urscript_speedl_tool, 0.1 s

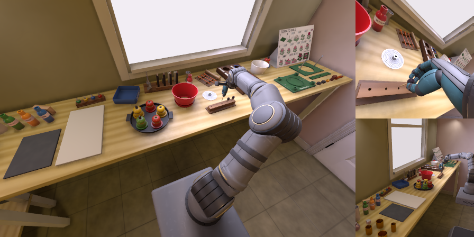R 278 499 625, 0 100 1, 27 -1 96, 9, tips 13 29 103, 20 52 104, 5 50 104. Base. Camera 613, 0 76 65, 100 0 0

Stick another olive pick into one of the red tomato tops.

speedl(in_tool([0.211, -0.058, -0.081, -0.01, 0.01, -0.37]), a=5)
rq_move(255)
set_thumb([0.000, 0.000, 0.000])
set_index([0.000, 0.000, 0.000])
set_middle([0.000, 0.000, 0.000])
set_base([0.000, 0.000, 0.00])
